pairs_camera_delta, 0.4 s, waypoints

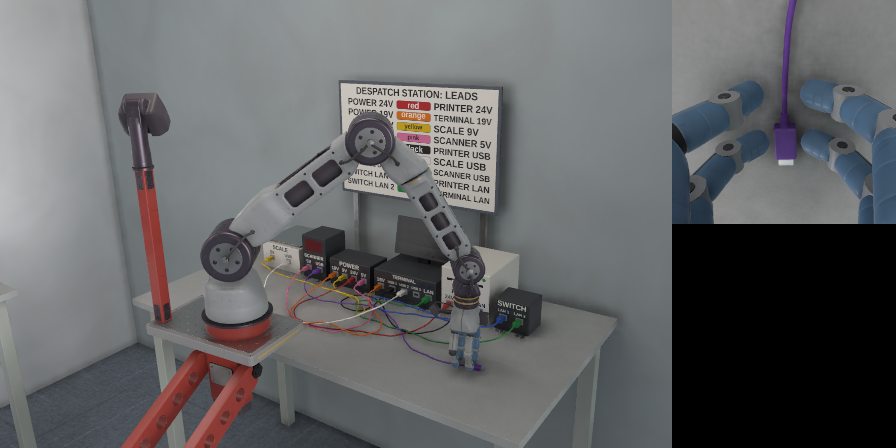R 318 335 1632, 3 95 31, 41 -29 87, 22, tips 18 -20 145, 18 18 145, -18 19 145, -18 -18 145. Base. Camera 1661, -4 -95 -31

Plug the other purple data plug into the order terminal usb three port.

position x=+1 y=+7 z=+2 rotation rx=-0.1 ry=+0.1 rz=-0.3 grip=+3 thumb thumb_x=+0 thumb_y=-1 thumb_z=+1 index index_x=+0 index_y=+3 index_z=+1 middle middle_x=+0 middle_y=+2 middle_z=+1 ring ring_x=+0 ring_y=-3 ring_z=+1 | base forward=+0 left=+0 turn_left=+0.0
